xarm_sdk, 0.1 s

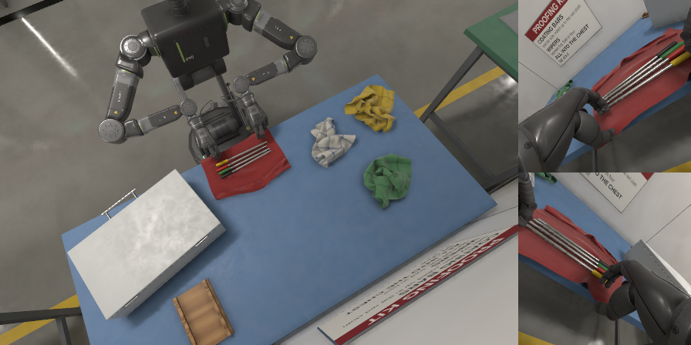R 425 -126 872, 28 0 -96, 96 0 28, 34, tips 15 22 124, 24 72 125, 7 71 125, -10 40 66, -21 39 59. L 432 85 873, 28 0 -96, -96 -1 -28, 33, tips 15 -23 124, 23 -71 125, 6 -71 125, -10 -40 66, -22 -39 60. Base. Camera 1054 -152 2019, -36 12 -92, 46 88 -6
right.set_servo_cartesian([425.5, -125.7, 872.4, 163.6, 0.3, 90.1])
right.set_gripper_position(301)
right.move_thumb(14.6, 22.4, 124.4)
right.move_index(23.7, 71.6, 125.1)
right.move_middle(6.7, 71.1, 125.2)
right.move_ring(-10.0, 40.0, 66.2)
right.move_little(-21.3, 39.3, 59.3)
left.set_servo_cartesian([431.6, 84.8, 873.5, -163.6, 0.0, -89.2])
left.set_gripper_position(296)
left.move_thumb(14.8, -22.6, 124.5)
left.move_index(23.5, -71.0, 125.0)
left.move_middle(6.1, -71.1, 125.2)
left.move_ring(-9.5, -40.2, 65.8)
left.move_little(-21.5, -39.3, 59.6)
base.move(0.0, 0.0, 0.0)

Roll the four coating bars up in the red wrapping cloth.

right.set_servo_cartesian([422.5, -125.0, 872.0, 157.5, -0.1, 90.1])
right.set_gripper_position(302)
right.move_thumb(14.8, 21.8, 124.4)
right.move_index(23.7, 71.7, 125.1)
right.move_middle(6.7, 71.0, 125.1)
right.move_ring(-10.0, 40.1, 66.5)
right.move_little(-21.0, 39.0, 59.1)
left.set_servo_cartesian([425.9, 83.8, 872.2, -157.5, 0.3, -89.1])
left.set_gripper_position(294)
left.move_thumb(15.0, -22.8, 124.3)
left.move_middle(6.1, -71.2, 125.2)
left.move_ring(-9.5, -40.2, 65.1)
left.move_little(-21.6, -39.4, 59.7)
base.move(-0.1, 0.0, 0.0)
